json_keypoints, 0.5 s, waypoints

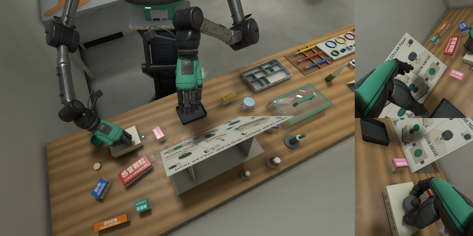R 525 -167 877, -1 -2 -100, 38 93 -2, 49, tips 15 14 124, 24 78 125, 6 79 125, -10 42 59, -21 40 53. L 449 99 1066, -1 0 -100, -100 0 1, 96, tips 15 12 123, 21 -106 124, 4 -106 125, -13 -107 122, -28 -104 102. Base. Camera 764 99 1517, -46 -4 -89, 0 100 -4
{"right": {"points": [526.7, -164.7, 996.6, 512.0, -198.8, 877.3, 538.2, -134.6, 875.9], "thumb": [15.2, 14.2, 124.5], "index": [24.3, 78.3, 125.4], "middle": [5.9, 78.7, 125.2], "ring": [-9.5, 42.2, 58.6], "little": [-21.3, 39.9, 53.4]}, "left": {"points": [450.5, 98.7, 1186.1, 391.4, 98.8, 1066.6, 507.4, 99.0, 1065.6], "thumb": [15.0, 12.0, 123.1], "index": [21.1, -105.7, 124.2], "middle": [4.0, -106.2, 125.3], "ring": [-12.6, -106.9, 121.5], "little": [-28.1, -104.4, 102.2]}, "base": [0.0, 0.0, 0.000]}

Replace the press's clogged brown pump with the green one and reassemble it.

{"right": {"points": [525.0, -164.7, 996.0, 489.7, -169.9, 876.1, 559.7, -160.2, 875.9], "thumb": [15.3, 14.0, 124.5], "index": [24.5, 79.2, 125.4], "middle": [5.9, 79.8, 125.1], "ring": [-10.3, 41.1, 64.9], "little": [-21.7, 39.3, 58.4]}, "left": {"points": [450.6, 99.1, 1186.0, 391.5, 99.3, 1066.5, 507.5, 99.5, 1065.5]}}
